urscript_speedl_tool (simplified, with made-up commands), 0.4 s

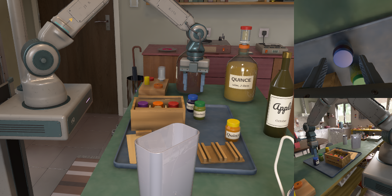R 188 362 1094, 0 100 0, 96 0 -29, 56. Camera 466, 0 35 94, 100 1 0

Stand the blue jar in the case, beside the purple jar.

speedl(in_tool([0.002, 0.000, 0.056, 0.00, 0.00, 0.00]), a=5)
rq_move(124)
